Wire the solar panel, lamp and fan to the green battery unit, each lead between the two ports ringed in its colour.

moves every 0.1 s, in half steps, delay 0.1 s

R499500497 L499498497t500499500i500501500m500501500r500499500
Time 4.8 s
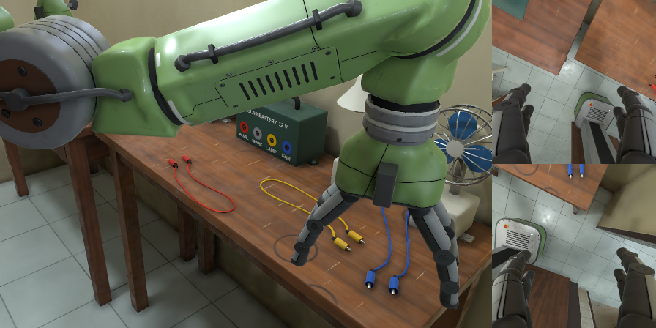C528 R536571335503600501592498461126t518426647i518574647m482574647r482426647e459526339 L380572534505600502592496460126t518574647i518426647m482426647r482574647e369512456

R501506504501490498500t500506500i500494500m500494500r500506500 L505502487500496500500t500494500i500506500m500506500r500494500
R502514511499476496500t500512500i500489500m500489500r500511500 L515506469500490500500t500488500i500512500m500512500r500488500
R503522516497462490500i500489500m500489500r500511500 L526512450500480500500t500488500i500512500m500512500r500488500
R502528518496452488500t500509499i500489499m500489499r500511499 L536516434502470501500t500491500i500511500m500511500r500489500
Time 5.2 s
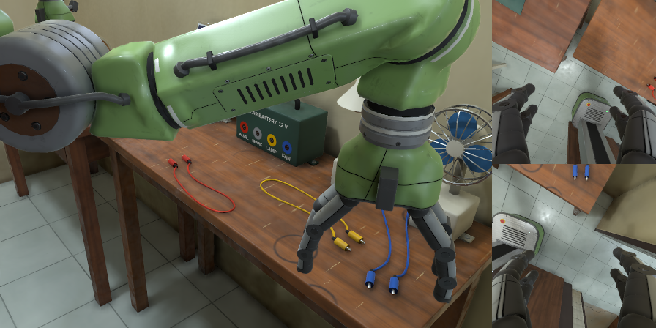C528 R537574337506600501597494477111t518437647i518564647m482564647r482436647e457528339 L383573528504600502595497468110t518563647i518437647m482437647r482563647e370515450

R503526516495454490500t500506500i500489500m500489500r500511500 L541518427502462501500t500494500i500511500m500511500r500489500
R504522514496462492500t500505500i500489500m500489500r500511500e493506502 L541518425500458500500t500495500i500511500m500511500r500489500e508542435
R503514510498476493500t500506500i500488500m500488500r500512500 L541520425500458500500t500495500i500511500m500511500r500489500
Rt500507500i500489500m500489500r500511500 L541520427500460500500t500494500i500511500m500511500r500489500
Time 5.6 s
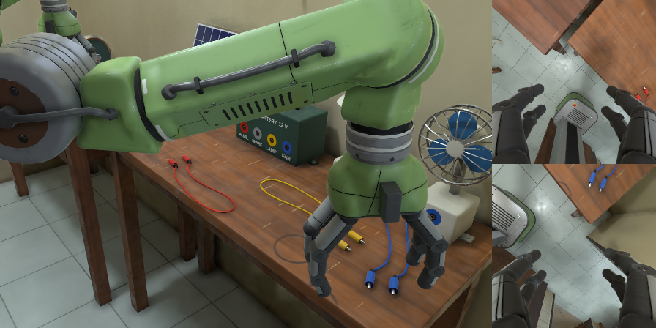C528 R538579340512599500599488505092t518444647i518551647m482551647r482449647e454530340 L392578512503600505600498498090t518556647i518449647m482449647r482551647e372523434

Rt500508500i500489500m500489500r500511500 L535516438500470500500t500493500i500511500m500511500r500489500
Rt500508500i500488500m500488500r500512500 L526514452500480500500t500492500i500511500m500511500r500489500
Rt500508500i500488500m500488500r500512500 L514508471499490497500t500491500i500512500m500512500r500488500
Rt500509500i500488500m500488500r500512500 Lt500491500i500512500m500512500r500488500
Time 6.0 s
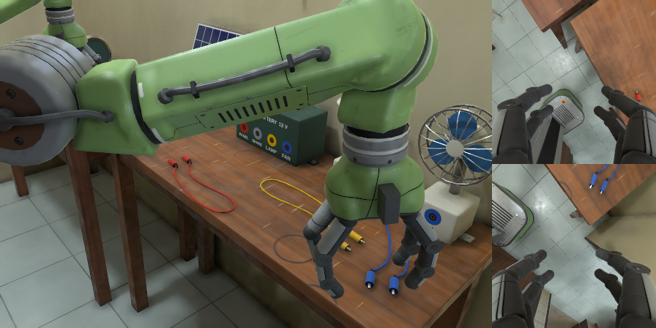C528 R538579341513599501599487506068t518454647i518538647m482538647r482463647e454531340 L398580501502600506599497515069t518547647i518462647m482462647r482538647e371527425

Rt500509500i500488500m500488500r500512500 Lt500491500i500512500m500512500r500488500
Rt500510500i500488500m500488500r500512500 L498500499500500500500t500490500i500512500m500512500r500487500
Rt500512500i500489500m500489500r500511500 Lt500488500i500511500m500511500r500489500
Rt500512500i500494500m500494500r500506500 Lt500488500i500506500m500506500r500494500
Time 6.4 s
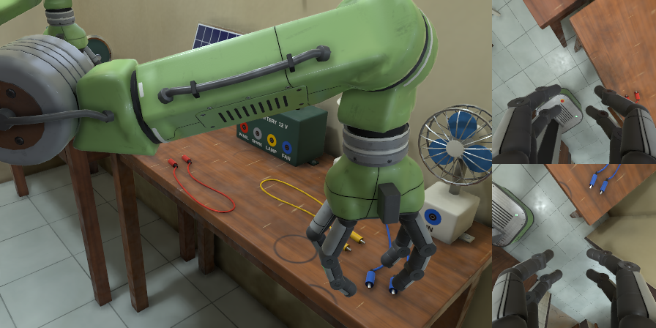C528 R538579341513599500599487506043t518466647i518524647m482524647r482476647e454531340 L398581501502600506599497515043t518534647i518476647m482476647r482524647e371527425

Rt500512500i500496500m500496500r500504500 Lt500487500i500504500m500504500r500496500
Rt500501499i500497499m500497499r500503499 Lt500496499i500506498m500506498r500494498
R496498499t500507498i500486496m500486496r500514496 L496498499t500489496i500519493m500519493r500482493
Rt500503500i500499500m500499500r500501500 Lt500496500i500501500m500501500r500500499
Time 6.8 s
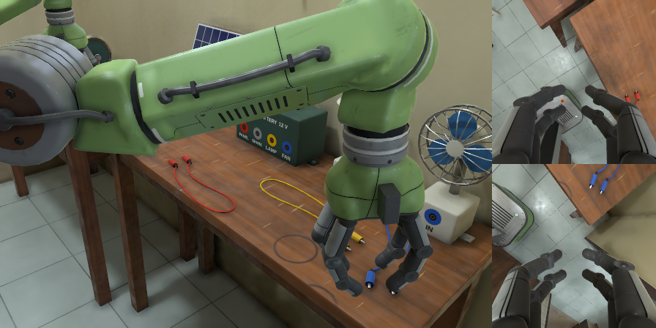C528 R538579341513599501599487505030t518474646i518520646m482520646r482480646e454531340 L398581501502600506599497515027t518524647i518481646m482481646r482518646e371527425

Ri500502501m500502501r500498501 Lt500491498i500508498m500508498r500493498
Rt500503501 Lt500502502i500490504m500490504r500509504
R499500497 Lt500501501i500493502m500493502
Lr500507502
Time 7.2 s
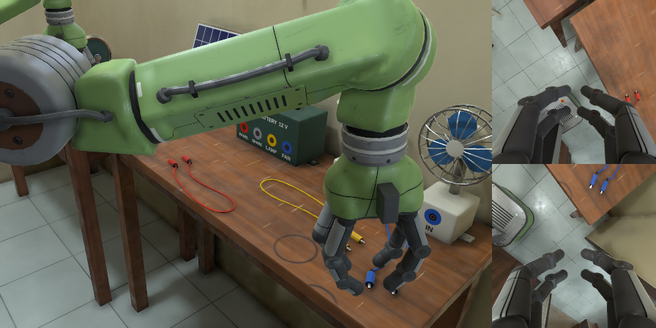C528 R537579341513599501599487505024t518480647i518519647m482519647r482481647e453531340 L398580501502600506599497515020t518519646i518484646m482484646r482516646e371527425

B505505498
B514512496
L499502504 B523520493
B531527491
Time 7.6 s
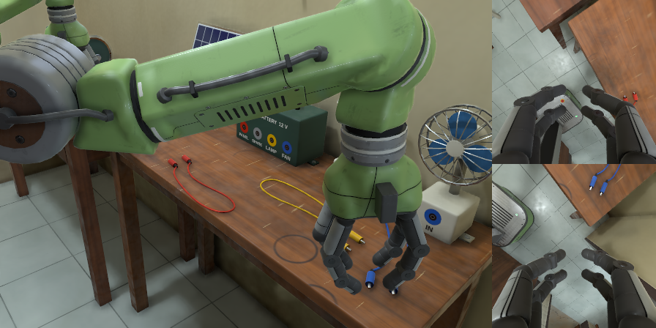C528 R537580343513599501599487505023t518480647i518520647m482520647r482480647e453531343 L399579504502600506599497514023t518520647i518480647m482480647r482520646e372527429

B538534489
B543538488
B547540487
B548541486
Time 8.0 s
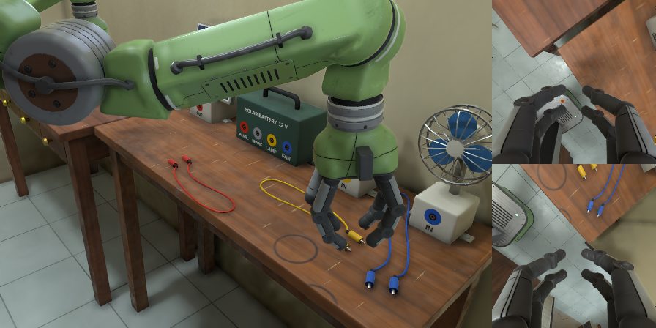C528 R537579365513599500599487501023t518480647i518520647m482520647r482480647e454531369 L406581532503600506599497510024t518520647i518480647m482480647r482520646e376527458

B547541486
B545539487
B542536488
R497498497500500500500 B536531489
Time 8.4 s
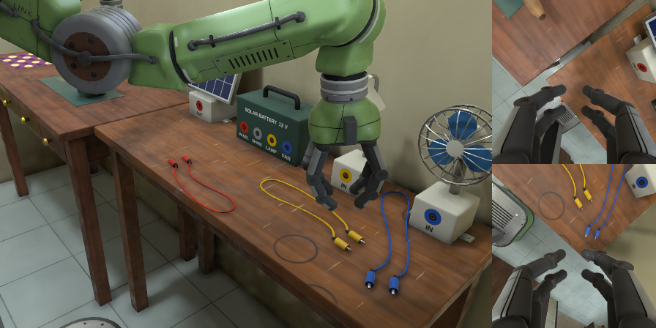C528 R539579386513599499599487497023t518480647i518520647m482520647r482480647e455531392 L414581558503600505600497506024t518520647i518480647m482480647r482520646e381527485

B530526491
B521519494
B512511497
hold
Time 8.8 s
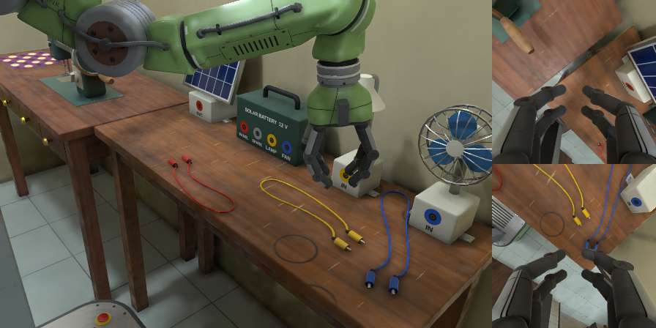C528 R540579396513599498599487495023t518480647i518520647m482520647r482480647e456531403 L419581571503600505600497504024t518520647i518480647m482480647r482520646e383527496

hold
hold
hold
hold
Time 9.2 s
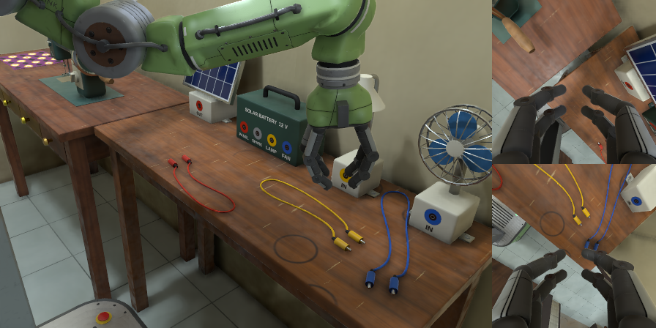C528 R539579395513599499599487495023t518480647i518520647m482520647r482480647e456531404 L419580569503600506600497504024t518520647i518480647m482480647r482520646e384527498

hold
hold
hold
R498498495
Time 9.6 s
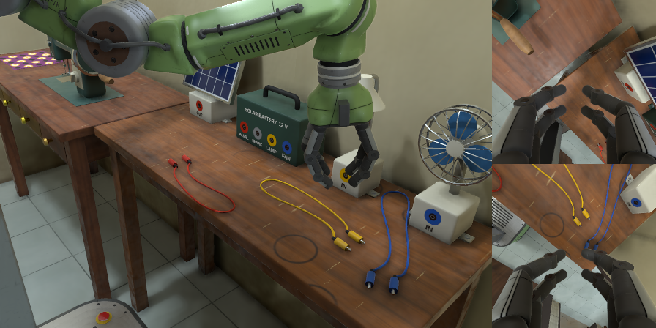C528 R540579396513599499599487495023t518480647i518520647m482520647r482480647e456531405 L419581571503600505600497504024t518520647i518480647m482480647r482520646e384527498

hold
R498502499 L499500497
R499512502e500514500 L500514500e501514503
R499528502e500530500 L499530502e501530503
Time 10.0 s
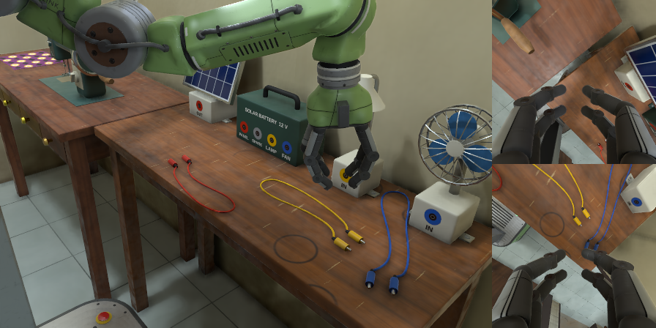C528 R540580396513599499599487495023t518480647i518520647m482520647r482480647e456531404 L419581570503600506600497504024t518520647i518480647m482480647r482520646e384527498

R498542499e500540500 L497542501e500540500
R499546497e500544500 L498546499e500544500
R497544497e500544500 L499544497e500544500
R498534499e500540500 L499534497e500540500
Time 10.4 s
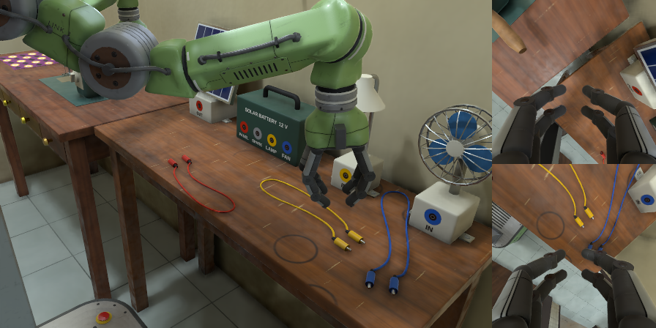C528 R540590396513599499599487495023t518480647i518520647m482520647r482480647e456539404 L419591570503600505600497504024t518520647i518480647m482480647r482520646e384535498

R498518499e502524501 L498518499e500524500
L498504499e500510500
hold
hold
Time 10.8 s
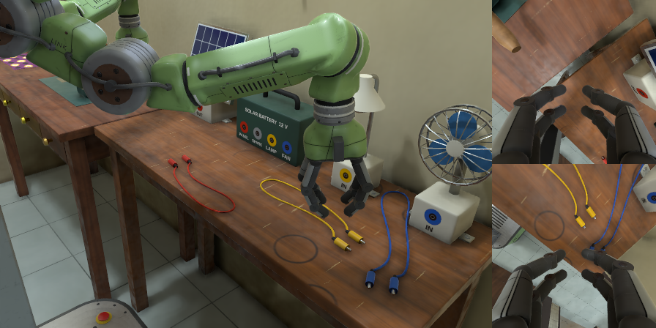C528 R540593396513599499599487495023t518480647i518520647m482520647r482480647e456544404 L419594570503600506600497504024t518520647i518480647m482480647r482520646e384541498

R499500502
R510508519501496498500
R521518537499492496500
R532528554500486489500
R537536564500478483500
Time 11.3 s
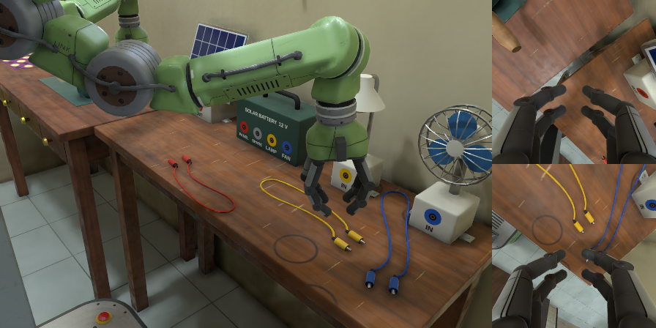C528 R543596401515599499599485499023t518480647i518520647m482520647r482480647e458547406 L419594570503600505600497504024t518520647i518480647m482480647r482520646e384541498

R538542566499472485500
R537546564499466491500
R535554557497460508500
R531556545497458527500
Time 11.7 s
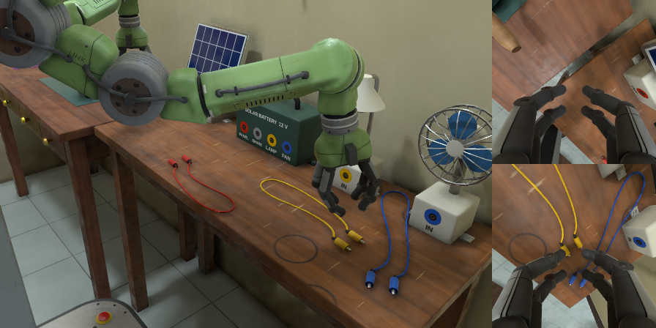C528 R552606416521598502595479522023t518480647i518520647m482520647r482480647e464550408 L419594570503600505600497504024t518520647i518480647m482480647r482520646e384541498

R520544526499468532500
R509528510503482529500
R499512502502492518500
hold
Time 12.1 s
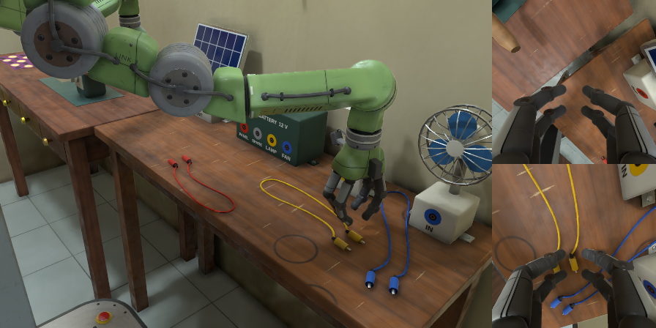C528 R555615421500600504592498540023t518480647i518520647m482520647r482480647e478546410 L419594570503600505600497504024t518520647i518480647m482480647r482520646e384541498

hold
hold
hold
hold
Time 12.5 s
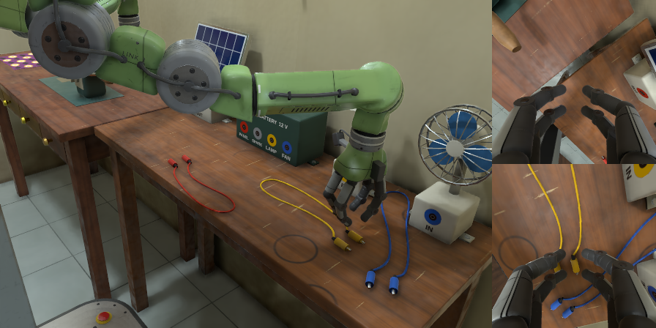C528 R555615421498600504591500541023t518480647i518520647m482520647r482480647e480546410 L419594570503600505600497504024t518520647i518480647m482480647r482520646e384541498

R502500501
hold
hold
R498498499
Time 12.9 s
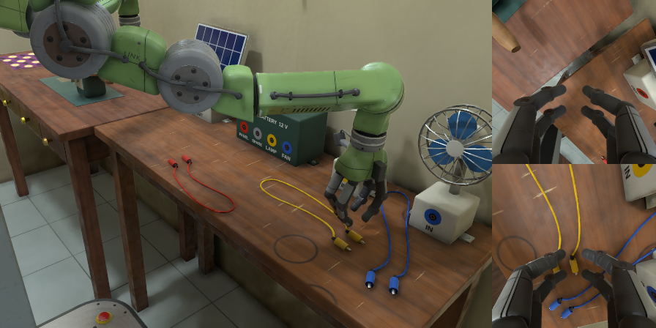C528 R555615421498600504591500541023t518480647i518520647m482520647r482480647e480546410 L419594570503600505600497504024t518520647i518480647m482480647r482520646e384541498

hold
hold
R497516501500504500500t500501500i500499500m500499500r500501500
R499534504500510500500
R499536502
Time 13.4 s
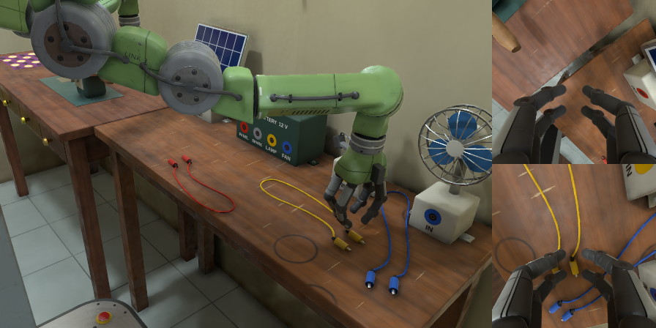C528 R555619422498600504593500538022t518481646i518519647m482519647r482481647e481547411 L419594570503600505600497504024t518520647i518480647m482480647r482520646e384541498

R498532499
R496524499
R498516499
hold
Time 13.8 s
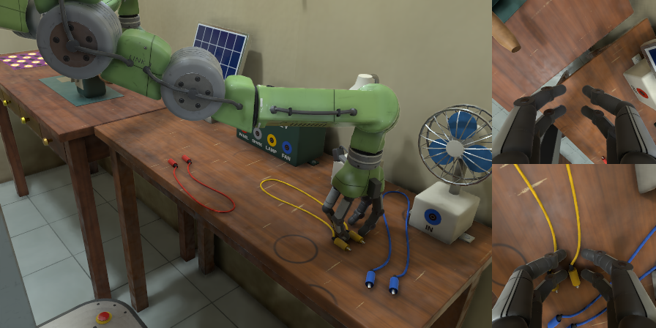C528 R556624422498600504593500537022t518481646i518519647m482518647r482481647e481548411 L419594570503600505600497504024t518520647i518480647m482480647r482520646e384541498

R498506499
R498506499
Rr500501500
Rt500502500i500497500m500498500r500503500
R498504499t500505500i500495500m500495500r500505500
R496502499i500495500
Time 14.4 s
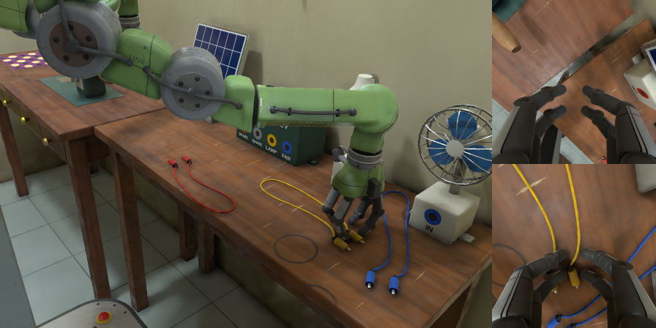C528 R556624422498600504593500537020t518482646i518518647m482518646r482481646e481549411 L419594570503600505600497504024t518520647i518480647m482480647r482520646e384541498

Rt500505500i500494500m500495500r500505500
R498502499500500500500t500505500i500494500m500495500r500505500
R498502499496500499500t500505500i500494500m500495500r500505500
R498504499494500498500t500505500i500494500m500499500r500500499e498496506
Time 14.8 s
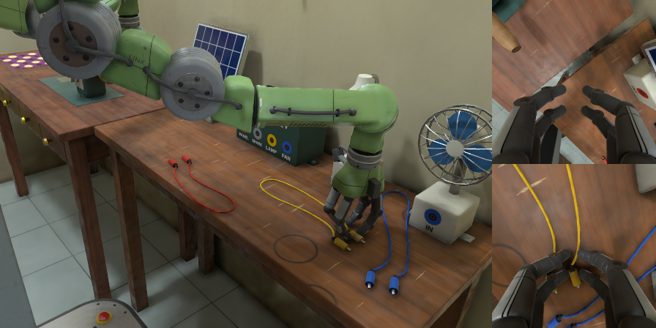C528 R556624422498600504593500537009t518488646i518512647m482513647r482485647e481549411 L419594570503600505600497504024t518520647i518480647m482480647r482520646e384541498

R498504499494500498500t500505500i500494499m500500499r500500499e496498505
R496504499494500498500t500505500i500493499e496500505
Rt500505500i500493499r500501500
Rt500505500r500500501
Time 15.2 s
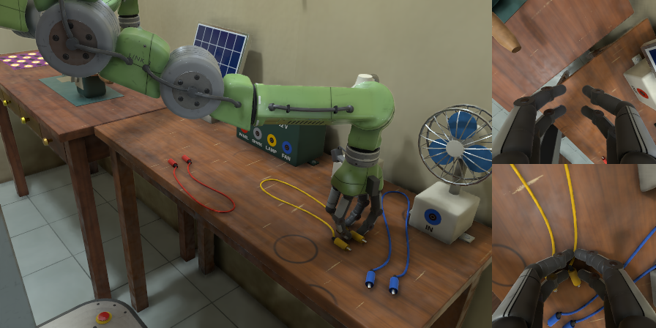C528 R556624422500600499593500537000t518494647i518508647m482513646r482484646e480548412 L419594570503600505600497504024t518520647i518480647m482480647r482520646e384540498

Rt500506499i500493499m500501500
Rt500507497i500490496m500493498r500508497
Rt500517490i500475486m500478490r500524489
Rt500526483i500463474m500466480r500535479
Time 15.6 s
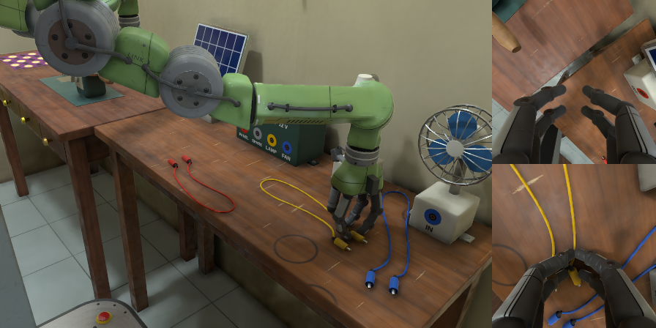C528 R556624422501600499593500537000t518496648i518507648m482513646r482484647e480548412 L419594570503600505600497504024t518520647i518480647m482480647r482520646e384540498

Rt500527482i500460471m500465478r500536478
R496504499501500503500i500461473m500467480r500534480
R494508498t500523485i500463475m500471483r500529484
Rt500524485i500462474m500470482r500530483
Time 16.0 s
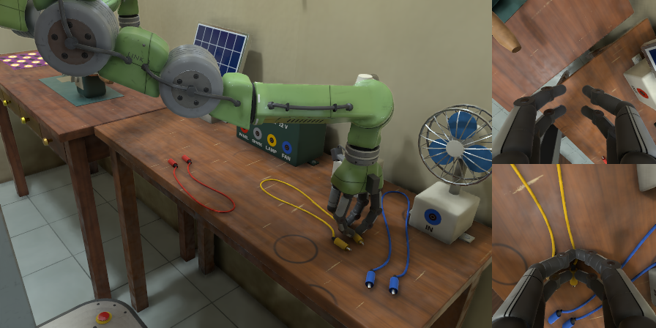C528 R556623422500600499593500537000t518498646i518507648m482508644r482490644e480548412 L419594570503600505600497504024t518520647i518480647m482480647r482520646e384540498

Rt500525484i500461473m500470481r500531482
Rt500526483i500460471m500469480r500532480
Rt500513491i500474484
Rt500488500i500506499
hold
Rt500489501
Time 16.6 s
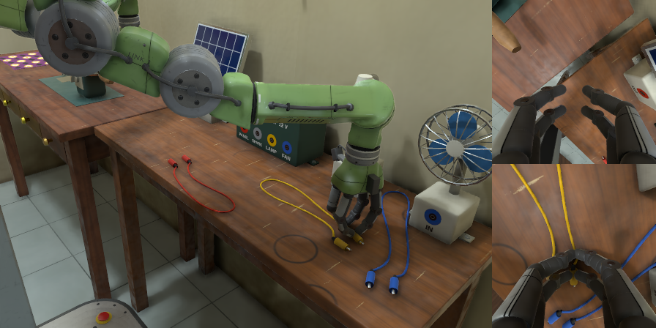C528 R556623422500600499593500537000t518493646i518507646m482508644r482489644e481548412 L419594570503600505600497504024t518520647i518480647m482480647r482520646e384540498

Ri500508500
Ri500505500
Rr500532481
hold
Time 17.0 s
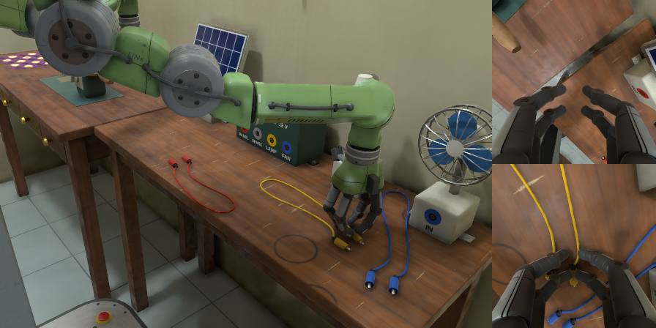C528 R556623422500600499593500537014t518485647i518515646m482508644r482489644e481548412 L419594570503600505600497504024t518520647i518480647m482480647r482520646e384540498

hold
hold
R488486504503498499500
R480464514502492494500
R466450530502476484500
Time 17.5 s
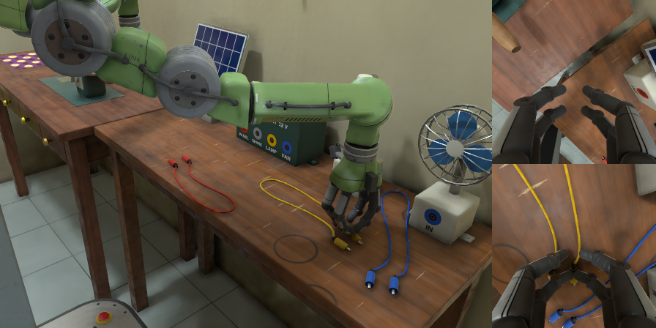C528 R555621423501600500593499538016t518484647i518516647m482504643r482494643e479548412 L419594570503600505600497504024t518520647i518480647m482480647r482520646e384540498

R448448545503458473500
R438456555502448477500
R460474537500466489500
R487492512501488498500
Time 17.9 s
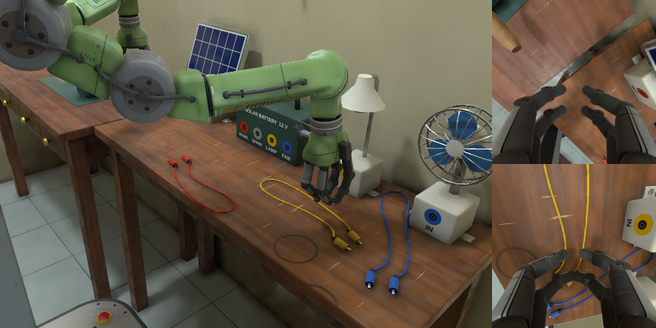C528 R544611433517599503575485564016t518484647i518516647m482504643r482494643e460550411 L418594570503600505600497504024t518520647i518480647m482480647r482520646e384540498

hold
hold
hold
hold
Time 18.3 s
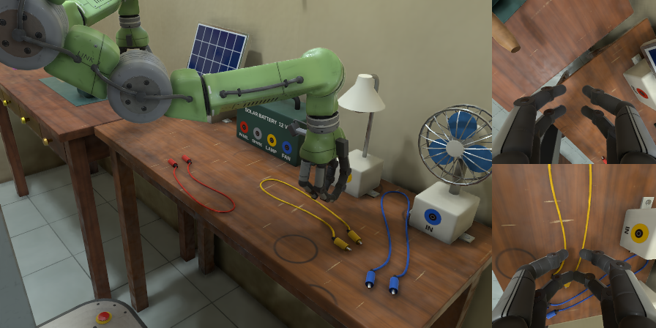C528 R545612433516599504574485565016t518484647i518516647m482504643r482494643e460550411 L419594570503600505600497504024t518520647i518480647m482480647r482520646e384540498

R516494480500510506500i500499500m500481488r500519489
R537494460499526515500t500496500i500504500m500518504r500485504
R549500452501546515500r500484504
R548508449504562512500
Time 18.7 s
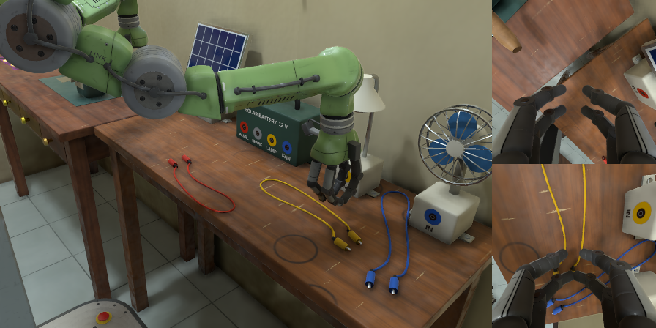C528 R551611426509600502587491549021t518481647i518518647m482513645r482487645e470548411 L419594570503600505600497504024t518520647i518480647m482480647r482520646e384540498

R532514465505556515500
R515516482505538517500r500497500
R503508492503518510500m500501500
Rr500501500
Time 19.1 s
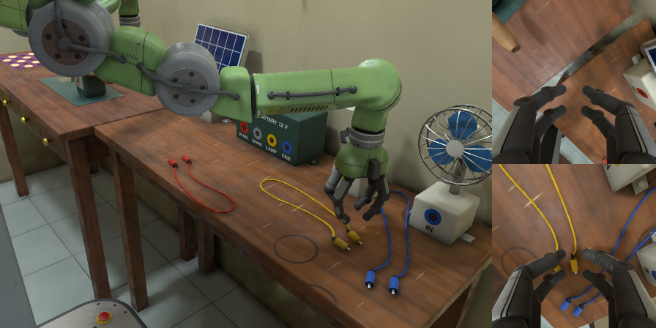C528 R556614421499600504598500520024t518480647i518520647m482521646r482479647e480546410 L419594570503600505600497504024t518520647i518480647m482480647r482520646e384540498

Rm500499500
hold
R500500500r500501500
R500500500
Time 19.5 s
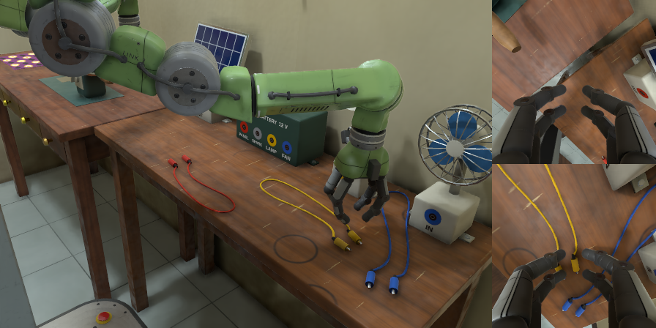C528 R556614421499600504598500520024t518480647i518520647m482521646r482480647e480547410 L419594570503600505600497504024t518520647i518480647m482480647r482520646e384540498

R500510500t500502499i500498499m500498499r500502499
R501528503502502501500t500506498i500492498m500493498r500507498
R501538503502504501500t500501500i500499500m500499500r500501500
R500536500t500503499i500495499m500495499r500505499
